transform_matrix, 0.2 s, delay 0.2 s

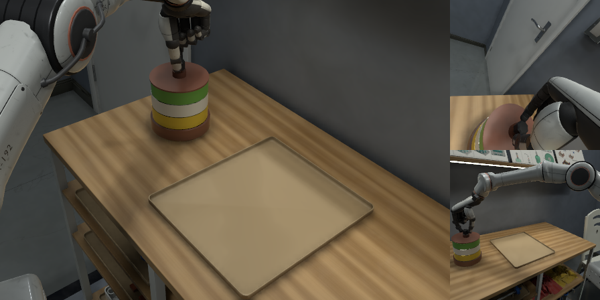R 591 674 937, 3 -1 -100, 46 89 1, 17, tips 20 38 177, 22 89 179, 8 63 108, -14 58 97, -31 57 87. Camera 225 -346 1499, 35 71 -61, 91 -42 3
matrix: -0.885 0.464 0.031 0.591 0.464 0.886 -0.010 0.674 -0.032 0.006 -0.999 0.937; gripper: 0.017; thumb: 0.020 0.038 0.177; index: 0.022 0.089 0.179; middle: 0.008 0.063 0.108; ring: -0.014 0.058 0.097; little: -0.031 0.057 0.087

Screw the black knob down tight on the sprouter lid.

matrix: -0.885 0.464 0.031 0.591 0.464 0.886 -0.010 0.674 -0.033 0.006 -0.999 0.936; gripper: 0.010; thumb: 0.001 0.044 0.177; index: 0.042 0.084 0.179; ring: -0.014 0.058 0.096
